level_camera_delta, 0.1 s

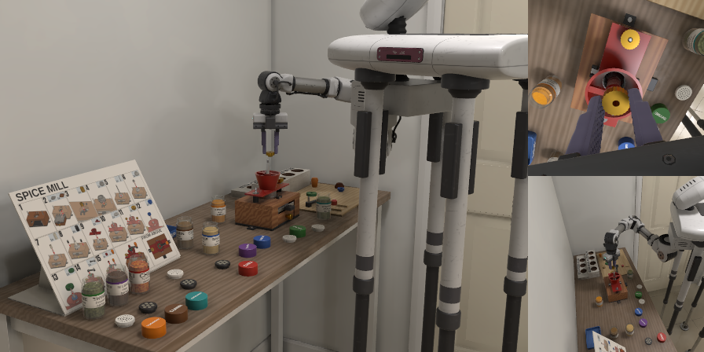R 19 385 1998, 0 100 1, 100 0 1, 27. Base. Camera 620, 0 23 97, 100 0 0

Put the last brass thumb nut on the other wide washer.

R476499454500466499473 B500500500
